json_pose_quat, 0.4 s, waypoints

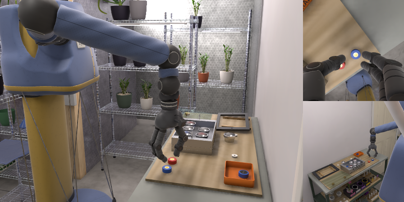R 716 -536 85, 1 -1 -100, -74 -68 0, 41, tips 0 -33 176, 15 31 178, -15 31 178. Base. Camera 870 -1510 551, -21 94 -26, 98 22 -1
{"arm": {"position": [0.716, -0.536, 0.085], "rotation": [0.002, 0.916, -0.402, 0.006], "gripper": 0.041, "thumb": [0.000, -0.033, 0.176], "index": [0.015, 0.031, 0.178], "middle": [-0.015, 0.031, 0.178]}, "base": [0.000, 0.000, 0.000]}

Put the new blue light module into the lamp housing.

{"arm": {"position": [0.709, -0.536, 0.084], "rotation": [0.001, 0.913, -0.409, 0.001]}}
